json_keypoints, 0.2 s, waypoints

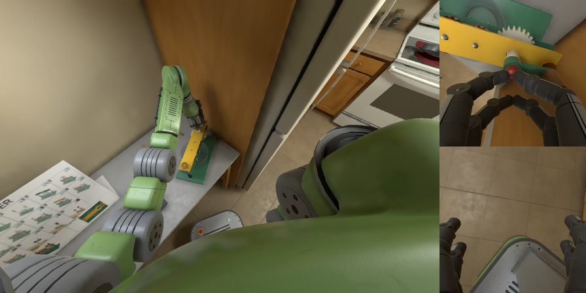R -173 -260 566, -40 -25 -88, -64 76 8, 126, tips 18 -74 147, 18 74 147, -18 74 147, -18 -74 147. L 562 -86 1090, -7 -21 -97, 95 -31 -1, 3, tips 18 7 144, 18 -12 145, -18 -6 145, -18 7 145. Base. Head -20 60. Camera 89 -23 1661, 47 -17 -87, -34 -94 0
{"right": {"points": [-125.3, -230.1, 671.6, -126.2, -315.5, 560.0, -220.4, -204.4, 571.5], "thumb": [18.4, -73.9, 146.7], "index": [18.4, 73.7, 146.7], "middle": [-18.4, 73.7, 146.7], "ring": [-18.4, -73.7, 146.7]}, "left": {"points": [571.3, -60.3, 1206.5, 573.5, -89.4, 1089.6, 551.3, -82.2, 1089.7], "thumb": [18.4, 7.4, 144.0], "index": [18.4, -12.0, 145.0], "middle": [-18.4, -5.8, 145.1], "ring": [-18.4, 6.8, 145.1]}, "base": [0.0, 0.0, 0.000], "head": [-0.348, 1.048]}

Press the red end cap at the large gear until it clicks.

{"right": {"points": [-124.1, -230.4, 671.5, -125.5, -315.6, 559.9, -219.6, -204.5, 571.8], "index": [18.4, 73.6, 146.7], "middle": [-18.4, 73.6, 146.7], "ring": [-18.4, -73.6, 146.7]}, "left": {"points": [572.1, -60.0, 1199.3, 570.4, -89.1, 1082.5, 551.4, -82.9, 1082.9], "thumb": [18.6, 5.3, 144.0], "index": [18.4, -3.0, 143.0], "middle": [-18.4, -1.6, 142.5], "ring": [-18.4, 2.0, 143.1]}, "base": [0.1, 0.0, 0.000]}
